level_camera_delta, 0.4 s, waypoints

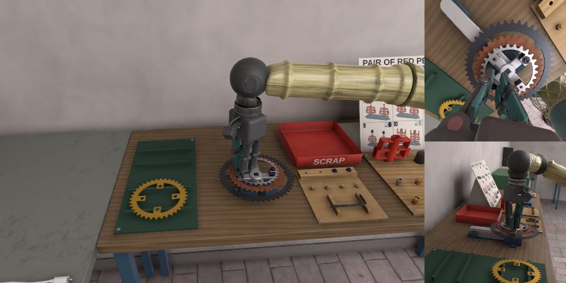R 77 463 610, 0 100 1, 55 1 -83, 15. Camera 558, -1 55 84, 100 2 0

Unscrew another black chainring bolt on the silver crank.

R502500488500593500500
